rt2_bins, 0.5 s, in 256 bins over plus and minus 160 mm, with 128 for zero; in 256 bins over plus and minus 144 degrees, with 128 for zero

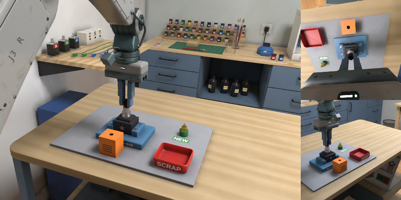R 627 123 925, -1 0 -100, -12 99 0, 14. Camera 51 -259 1239, 81 43 -41, 48 -88 4

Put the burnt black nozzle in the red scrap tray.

0 128 128 128 128 128 182 254
